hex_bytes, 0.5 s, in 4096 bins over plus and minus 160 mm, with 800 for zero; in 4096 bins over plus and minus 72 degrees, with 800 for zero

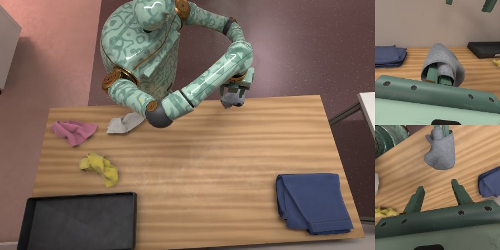R 166 709 406, 8 100 -1, 98 -8 -18, 60. L 223 812 457, -13 18 -98, -98 16 16, 3. Base. Camera 1108, 0 93 36, 100 0 0

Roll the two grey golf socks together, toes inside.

800800800800800800739800800800800800800FFF800800800
